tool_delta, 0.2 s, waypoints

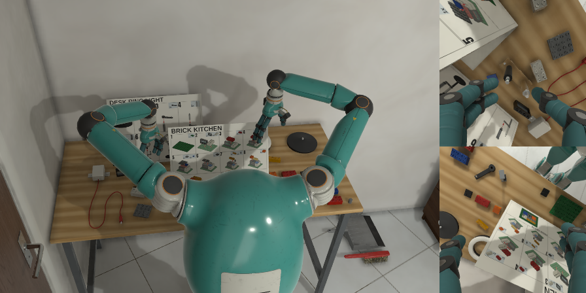R 233 1089 1320, 1 100 1, -75 2 -66, 126, tips 0 -75 146, 12 74 147, -12 74 147. L -240 1239 1325, 0 100 -1, -60 -1 -80, 45, tips 0 35 146, 12 -28 147, -12 -28 147. Base. Camera 1416, 2 67 75, 100 -3 0

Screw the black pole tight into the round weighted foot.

R500500500500500500500 L496489533501499499488t500494499i500504499m500504499
